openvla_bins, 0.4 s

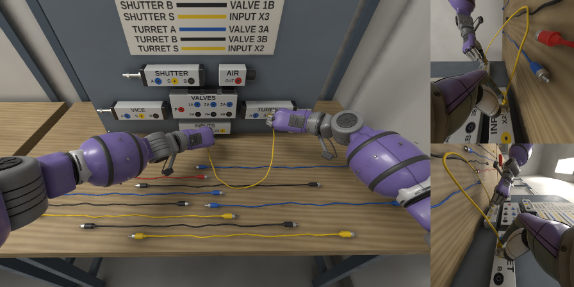R 194 -74 652, -14 -20 97, -98 -12 -17, 1, tips 15 35 125, 16 59 126, 7 45 64, -10 42 57. L -30 -23 701, 12 -18 98, -98 13 14, 2, tips 16 -34 125, 16 -58 126, 7 -45 64, -10 -43 57. Base. Head 0 45. Camera 527, 0 -71 -70

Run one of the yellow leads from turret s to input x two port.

128 126 130 128 128 128 0 128 128 128 128 128 128 128 128 128 128 128 128 129 126 130 128 128 128 0 127 127 127 128 129 127 128 128 128 128 128 128 128 128 128 128 128
